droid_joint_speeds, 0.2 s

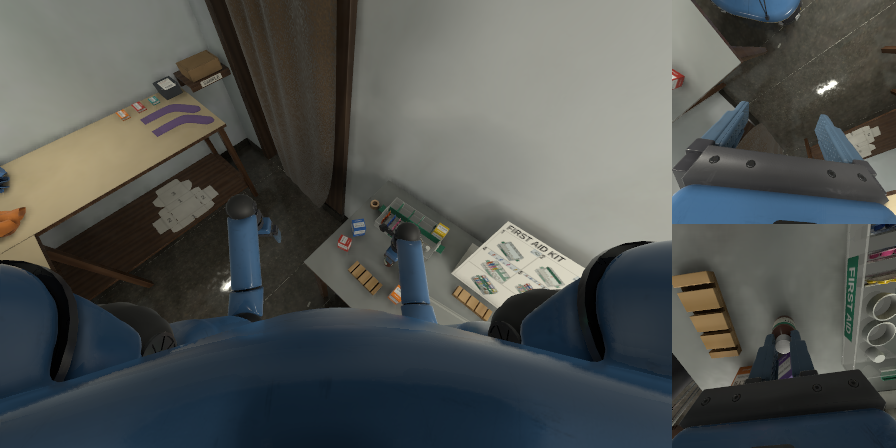R joints 4 -7 97 0 -90 130, 391 -237 72, 0 1 -100, 71 -70 -1, 21. L joints 5 0 112 0 -110 -5, 435 247 196, 4 1 -100, 0 100 1, 94. Torso joints 831. Base. Camera 95 -2 938, 47 -1 -88, -3 -100 0

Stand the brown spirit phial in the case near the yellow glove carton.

[0.00, -0.02, 0.29, 0.00, -0.27, 0.00, 0.83, 0.00, 0.00, 0.00, 0.00, 0.00, 0.00, 0.00, 0.000, 0.000, 0.000, 0.00]
